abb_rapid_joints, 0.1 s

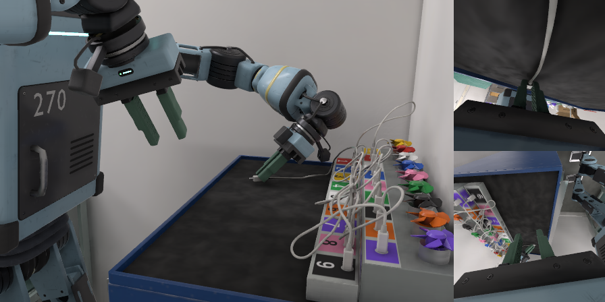R joints 111 68 -89 130 -77 67 -33, 363 -196 197, 22 45 -87, -96 -5 -27, 30. L joints 89 30 -101 60 -53 103 -129, 437 214 21, -66 -26 -70, 38 -93 0, 11. Torso joints 518. Base. Camera 575 -730 310, -22 94 -24, 97 23 0
T_ROB_R: MoveAbsJ [110.5,67.5,-89.2,130.1,-77.4,66.6,-33.2], vmax, fine, tool0;
T_ROB_R: g_MoveTo 30.0;
T_ROB_L: MoveAbsJ [89.4,29.8,-100.7,59.6,-53.4,103.0,-128.6], vmax, fine, tool0;
T_ROB_L: g_MoveTo 11.0;
Set_torso [517.9];
Set_base [0.0,0.0,0.0];

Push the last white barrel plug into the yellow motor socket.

T_ROB_R: MoveAbsJ [110.5,67.5,-89.3,130.1,-77.4,66.6,-33.2], vmax, fine, tool0;
T_ROB_L: MoveAbsJ [93.9,32.4,-100.5,63.6,-54.4,101.5,-128.3], vmax, fine, tool0;
T_ROB_L: g_MoveTo 0.0;
Set_base [0.0,0.1,0.0];
